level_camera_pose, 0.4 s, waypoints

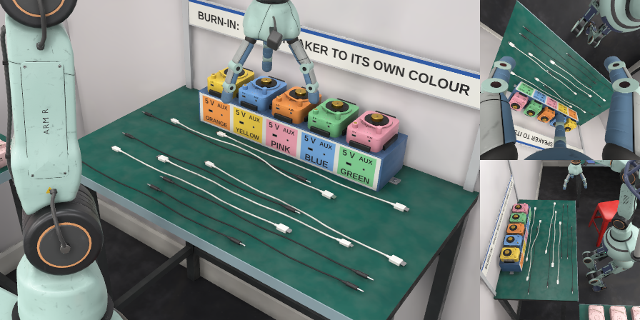R 52 441 914, 0 100 0, -87 0 49, 142, tips 0 -82 147, 71 41 147, -71 41 147. Base. Camera 828, 0 54 84, 100 -1 0
R513610479500600500413500549142t500500500i500500500m500500500 B500500500

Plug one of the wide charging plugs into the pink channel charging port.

B527524424
